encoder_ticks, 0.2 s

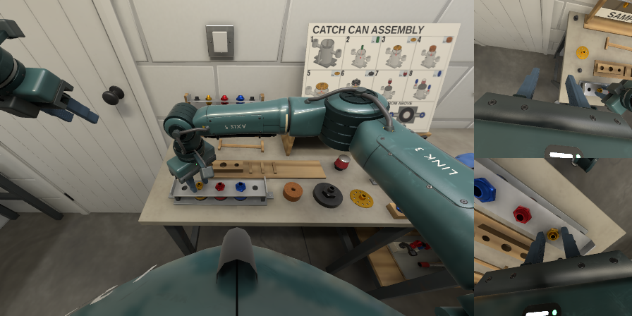R joints 89 -4 -97 80 -90 82 -143, 407 109 63, 0 0 -100, -74 67 0, 31. L joints 77 78 -50 120 -96 91 34, 442 347 263, 49 -4 -87, -10 -100 -1, 50. Torso joints 403. Base. Head 0 46. Camera 110 0 473, 70 0 -72, 0 -100 0
3059,1998,939,2957,1026,2984,417,31,2923,2932,1482,3414,953,3087,2436,50,403,0,0,2048,2048,2568

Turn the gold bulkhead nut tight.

3059,1998,939,2957,1026,2984,417,31,2923,2932,1482,3414,953,3087,2436,50,403,0,0,2048,2047,2568
